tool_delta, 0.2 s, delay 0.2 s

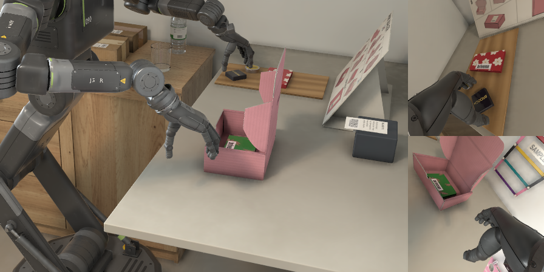R -7 708 1294, 0 100 0, 98 0 21, 80, tips 15 -1 124, 21 94 126, 4 94 126, -12 95 122, -28 95 107. L 143 786 2062, 0 100 0, -88 0 -47, 86, tips 15 3 124, 21 -98 126, 4 -97 125, -13 -99 122, -28 -99 105. Base. Camera 1680, 2 46 89, 100 -4 0

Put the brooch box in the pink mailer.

R500500500500500500499t500500500i500500500m500500500r500500500l500500500 L498500528500500501481t500490500i500508500m500510500r500510500l500509504
